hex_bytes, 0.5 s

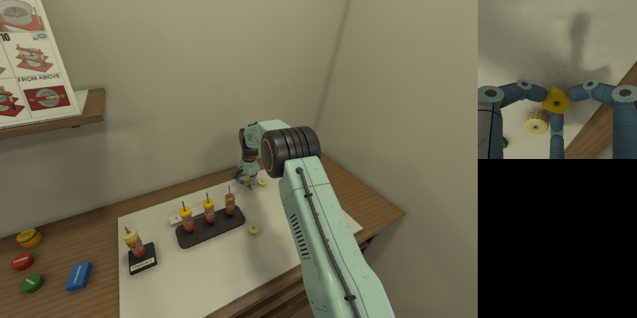R 41 657 659, 0 100 1, -33 -1 94, 30, tips 0 -22 132, 20 11 132, -21 11 132. Base. Camera 695, 0 61 79, 100 0 0

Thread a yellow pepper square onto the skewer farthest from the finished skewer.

A475A433B7FC80774BE54800800800800800800800800800800800800
